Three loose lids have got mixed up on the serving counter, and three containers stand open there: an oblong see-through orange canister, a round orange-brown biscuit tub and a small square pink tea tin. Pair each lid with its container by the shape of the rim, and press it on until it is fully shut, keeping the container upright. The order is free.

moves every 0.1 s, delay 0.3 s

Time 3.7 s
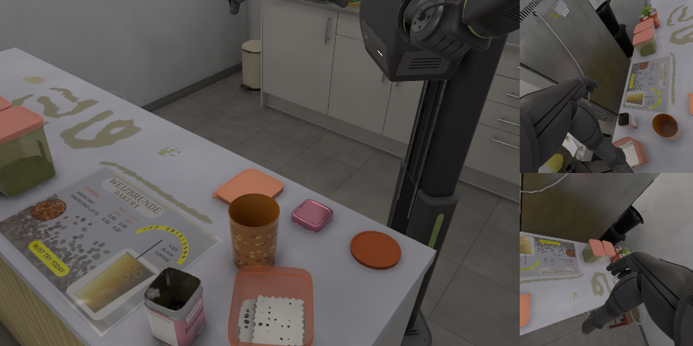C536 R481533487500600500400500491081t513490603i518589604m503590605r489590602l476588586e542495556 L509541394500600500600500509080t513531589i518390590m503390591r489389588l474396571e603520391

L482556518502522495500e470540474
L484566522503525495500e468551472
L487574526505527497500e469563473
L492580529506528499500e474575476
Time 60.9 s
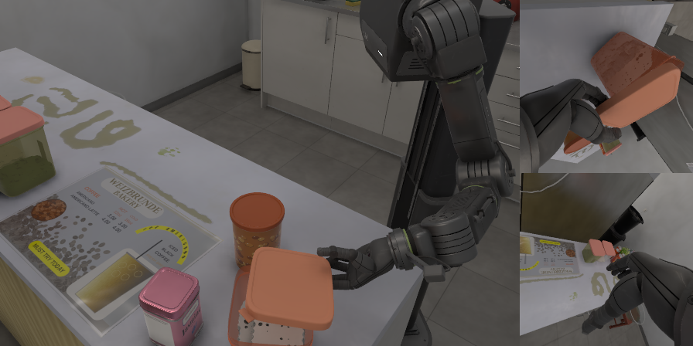C536 R481533487500600500400500491081t513490603i518589604m503590605r489590602l476588586e542495556 L523629366404473502527404501034t512484605i520437606m505437605r491466554l482467550e614632427

L522502506t500511500i500489500m500489500
L526500507
L527499507e521492509
L525500506e525488506
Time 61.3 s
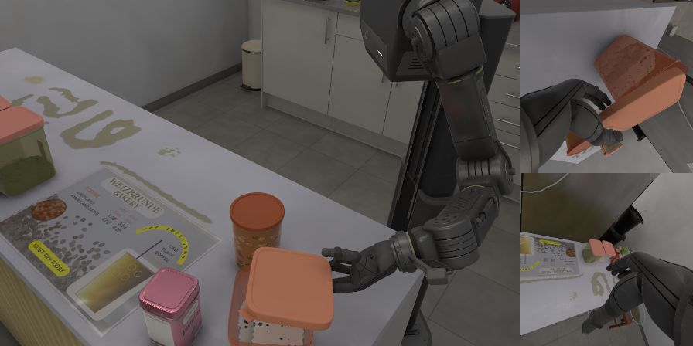C536 R481533487500600500400500491081t513490603i518589604m503590605r489590602l476588586e542495556 L526632367404474502526404501053t512493605i520427606m505427605r491466556l482467550e616632430

L517499504e520489502
L510499503
hold
hold
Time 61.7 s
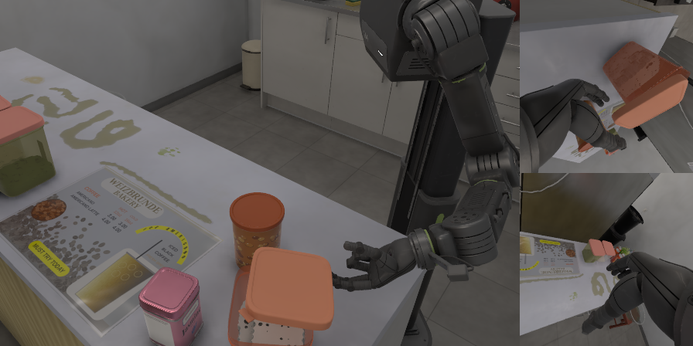C536 R481533488500600500400500491081t513490603i518589604m503590605r489590602l476588586e542495556 L534632369404474502526404501063t512499605i520423606m505423605r491466556l482467550e623629432

hold
hold
L505496502495503499500
L509492503488506498500
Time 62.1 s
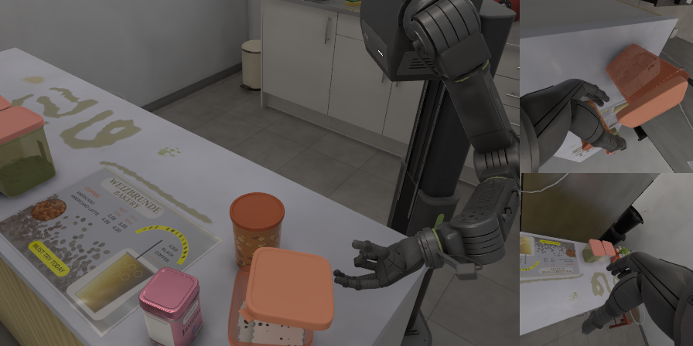C536 R481533487500600500400500491081t513490603i518589604m503590605r489590602l476588586e542495556 L535632369404473502527404501063t512499605i520423606m505423605r491466556l482467550e624628432

L512489502476512497500
L512489502466517496500
L510489501460522496500
L509489501457524496500e513482477
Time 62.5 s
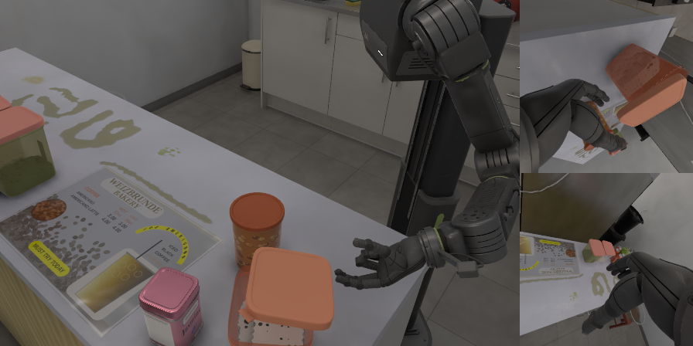C536 R481533487500600500400500491081t513490603i518589604m503590605r489590602l476588586e542495556 L537630369403475508525403507063t512499605i520423606m505423605r491466556l482467550e626627432

L507489501457526496500e513480475
L505489502457527497500e509481475
L503488503458528498500e509478474
L501488504458528498500e508477474
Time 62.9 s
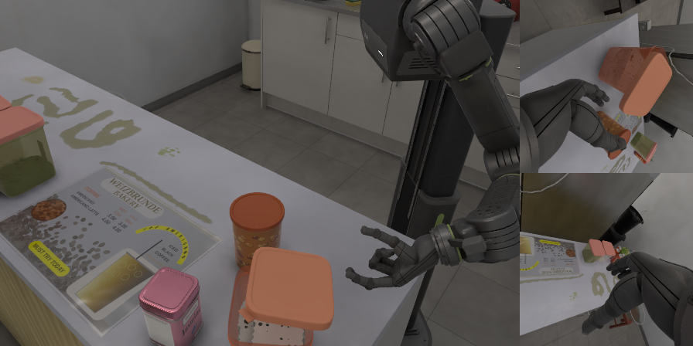C536 R481533487500600500400500491081t513490603i518589604m503590605r489590602l476588586e542495556 L540628370408491539527414543063t512499605i520423606m505423605r491466556l482467550e630622425

L499489505459529498500
L496490505460529499500
L494491505461530499500
L493491505461531500500e498480474
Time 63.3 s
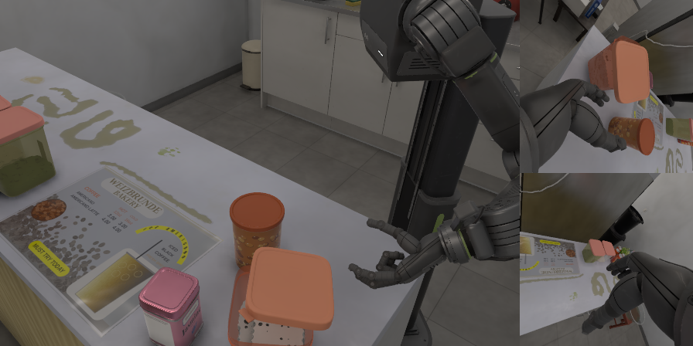C536 R481533487500600500400500491081t513490603i518589604m503590605r489590602l476588586e542495556 L541625372425520564542440568063t512499605i520423606m505423605r491466556l482467550e632615417

L492492506461533500500e498477473
L491494507462534501500e495480475
L491494507463535502500
L491495507464535502500
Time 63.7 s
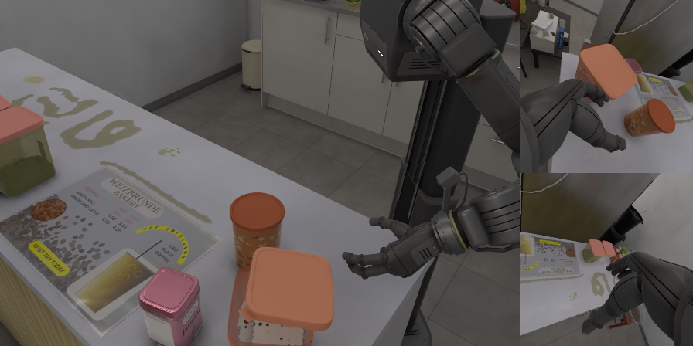C536 R481533487500600500400500491081t513490603i518589604m503590605r489590602l476588586e542495556 L540623373446548569563468571063t512499605i520423606m505423605r491466556l482467550e631612411

L491495507465535502500
L491495507465536503500e493479478
L491496507466537503500e494477478
L491497507467537504500e492480480
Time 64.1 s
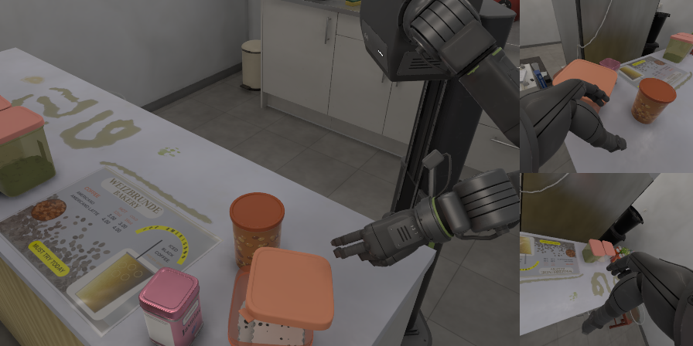C536 R481533487500600500400500491081t513490603i518589604m503590605r489590602l476588586e542495556 L538623375475579556590498544063t512499605i520423606m505423605r491466556l482467550e628605402

L491498506468538504500
L491499505469539505500
L491500503470539505500
L491501502471540506500
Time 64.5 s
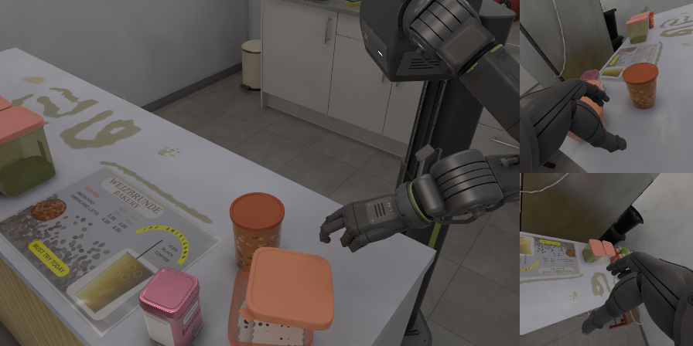C536 R481533487500600500400500491081t513490603i518589604m503590605r489590602l476588586e542495556 L535622376489594532599509507063t512499605i520423606m505423605r491466556l482467550e626599396

L491502500472540506500
L490504497473539506500e486491488
L488507493480530505500e486490488
L487508490487520503500
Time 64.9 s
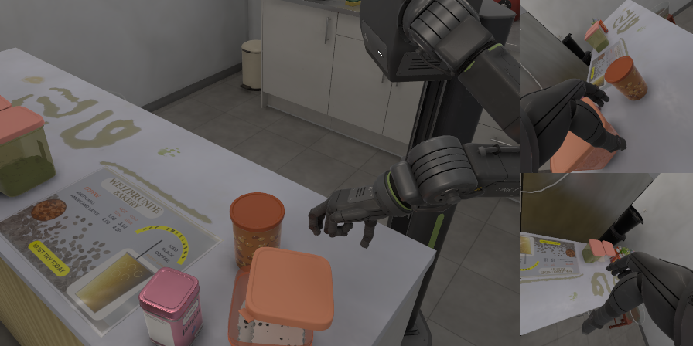C536 R481533487500600500400500491081t513490603i518589604m503590605r489590602l476588586e542496556 L532623375491600501591509460063t512499605i520423606m505423605r491466556l482467550e622597392

L490506492
L495502496497504501500
hold
hold
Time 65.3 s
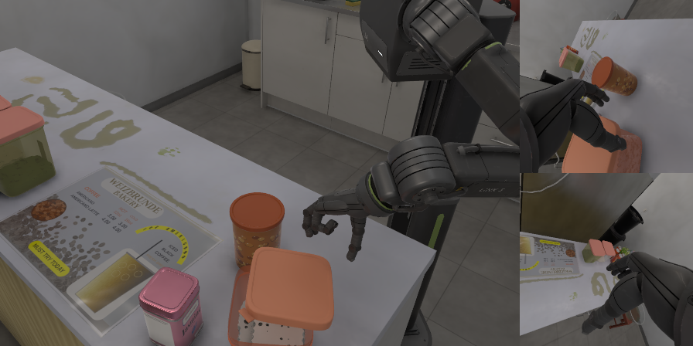C536 R481533487500600500400500491081t513490603i518589604m503590605r489590602l476588586e542495556 L527625372482596481568498427063t512499605i520423606m505423605r491466556l482467550e616594387

hold
hold
L499506500
L496512497
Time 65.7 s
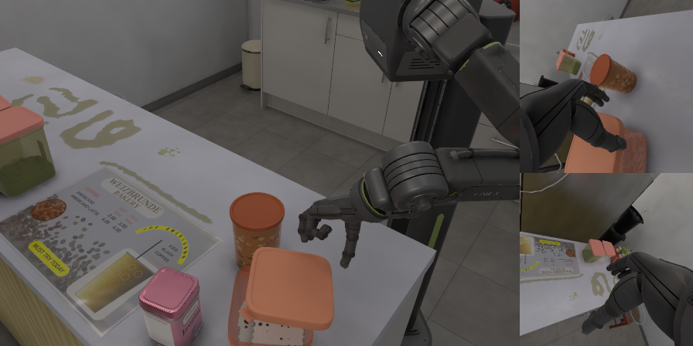C536 R481533487500600500400500491081t513490603i518589604m503590605r489590602l476588586e542495556 L526626371481596480567497426063t512499605i520423606m505423605r491466556l482467550e616593387

L494514495
L492511493
L491505493
L490501492
